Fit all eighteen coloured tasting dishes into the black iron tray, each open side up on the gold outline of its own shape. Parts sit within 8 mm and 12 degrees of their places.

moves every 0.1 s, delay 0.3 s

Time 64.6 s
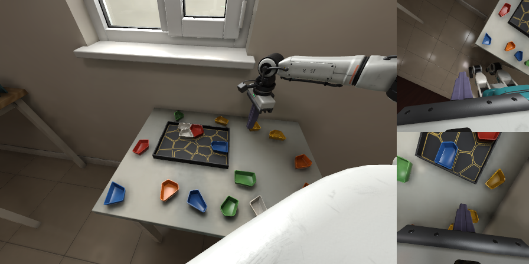C545 R558614372500600500487500599000e605530315 L404549252500600500588500547000e392486178 E472546

R504502506
R501501503502500499500
hold
hold
hold
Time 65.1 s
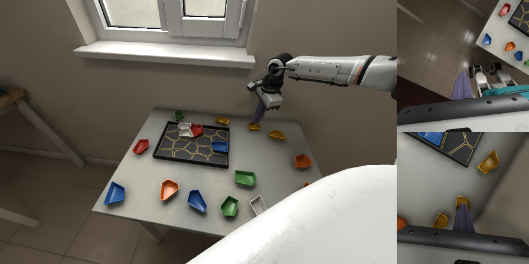C545 R566615381501600510484491598000e605530314 L404549252500600500588500547000e392486178 E472546

R500506499499501500500
R499512499
R499514500
R499513500499500501500
R499510499
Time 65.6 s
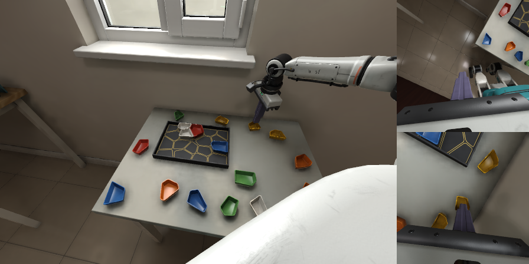C545 R566616382502599510485490598000e605530314 L404549252500600500588500547000e392486178 E472546

R499506500
R500503500
hold
hold
R500500500500500500512
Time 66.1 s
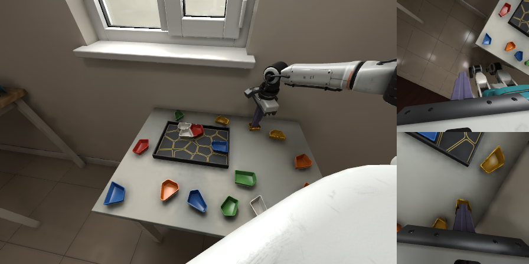C545 R565622381501600509485491599000e604532315 L404549252500600500588500547000e392486178 E472546

hold
hold
hold
hold
hold
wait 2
